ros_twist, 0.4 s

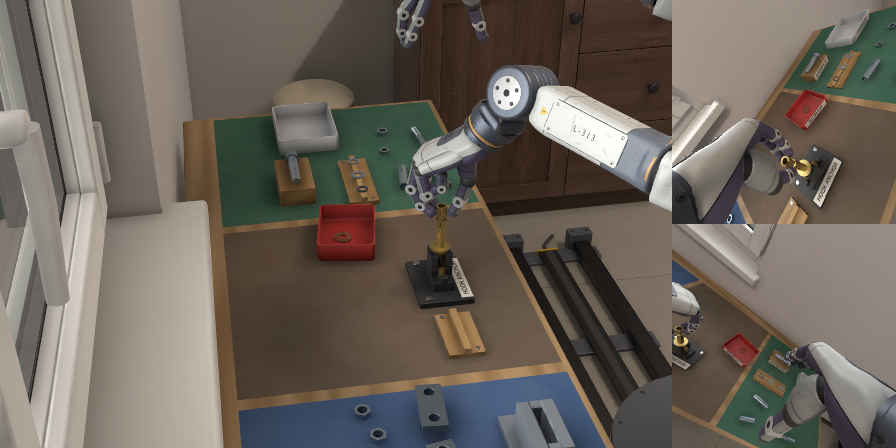R 559 -132 293, 0 0 -100, 100 0 0, 96, tips 15 -12 123, 21 106 124, 4 106 125, -13 107 122, -28 104 102. L 613 105 137, 0 1 -100, -87 49 1, 14, tips 16 -32 124, 24 -60 125, 6 -61 125, -10 -43 56, -22 -41 51. Camera 910 1275 867, -10 -84 -53, -99 14 -3

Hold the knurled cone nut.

right_twist: {linear: {x: 0.000, y: 0.000, z: 0.000}, angular: {x: 0.00, y: 0.00, z: 0.00}}
right_gripper: {position: 0.096}
right_thumb: {thumb_x: 0.000, thumb_y: 0.000, thumb_z: 0.000}
right_index: {index_x: 0.000, index_y: 0.000, index_z: 0.000}
right_middle: {middle_x: 0.000, middle_y: 0.000, middle_z: 0.000}
right_ring: {ring_x: 0.000, ring_y: 0.000, ring_z: 0.000}
right_little: {little_x: 0.000, little_y: 0.000, little_z: 0.000}
left_twist: {linear: {x: 0.000, y: -0.003, z: 0.000}, angular: {x: -0.01, y: -0.01, z: 2.00}}
left_gripper: {position: 0.014}
left_thumb: {thumb_x: 0.000, thumb_y: 0.000, thumb_z: 0.000}
left_index: {index_x: 0.000, index_y: 0.000, index_z: 0.000}
left_middle: {middle_x: 0.000, middle_y: 0.000, middle_z: 0.000}
left_ring: {ring_x: 0.000, ring_y: 0.000, ring_z: 0.000}
left_little: {little_x: 0.000, little_y: 0.000, little_z: 0.000}
